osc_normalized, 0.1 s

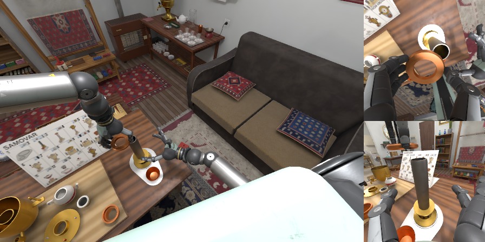R 499 14 214, 58 81 -9, 82 -58 0, 118, tips 0 -69 145, 23 102 129, 0 67 147, -23 102 129. L 517 131 311, -1 1 -100, -23 -97 -1, 79, tips 0 50 145, 23 -40 146, 0 -46 146, -23 -42 146. Base. Head -19 53. Camera 122 -28 877, 57 -20 -79, -33 -94 0

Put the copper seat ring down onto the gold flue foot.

[0.000, 0.000, 0.000, 0.000, 0.000, 0.000, -0.87, 0.000, 0.000, 0.000, 0.000, 0.000, 0.000, 0.000, 0.000, 0.000, 0.000, 0.000, 0.000, 0.035, -0.077, 0.032, 0.007, 0.000, -0.164, -0.02, 0.000, 0.000, 0.000, 0.000, 0.000, 0.000, 0.000, 0.000, 0.000, 0.000, 0.000, 0.000, 0.000, 0.000, 0.000, 0.000, 0.000]
